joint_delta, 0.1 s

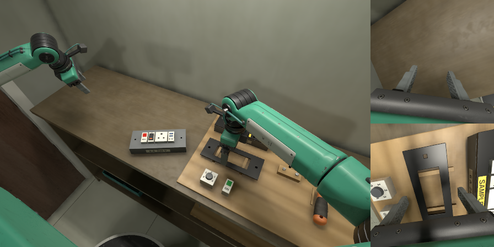R joints 92 45 -100 102 -91 82 -32, 586 -225 60, -1 -1 -100, 100 -1 -1, 102. L joints 58 69 -48 117 67 -95 4, 557 408 147, 33 10 -94, -55 -79 -28, 61. Torso joints 580. Base. Camera 195 -291 635, 56 34 -76, 48 -88 -4

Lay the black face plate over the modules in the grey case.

R491497484497490480501500 L499500500500499501500500 B500500500
